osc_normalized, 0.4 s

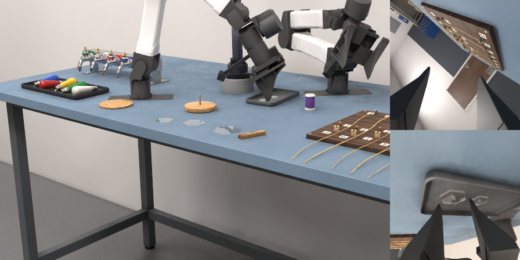R 159 76 21, 4 51 -86, -100 8 0, 44. L 268 304 110, 95 -3 -30, -10 91 -41, 75. Camera 1998 -108 461, -96 -1 -28, -1 100 -3

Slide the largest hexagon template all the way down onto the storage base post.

[0.316, -0.119, 0.153, -0.002, -0.001, -0.168, -1.00, 0.000, 0.000, 0.000, 0.000, 0.000, 0.000, -1.00]
